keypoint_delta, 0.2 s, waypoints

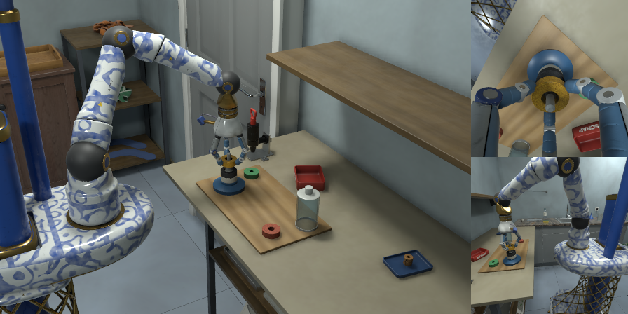R -25 869 1563, 0 100 -1, 80 1 60, 45, tips 0 -29 146, 27 16 146, -27 16 146. Base. Camera 982, 0 48 88, 100 0 0

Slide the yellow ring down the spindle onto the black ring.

R500511500512501509488500492t500516494i481489492m519489491 B500500500
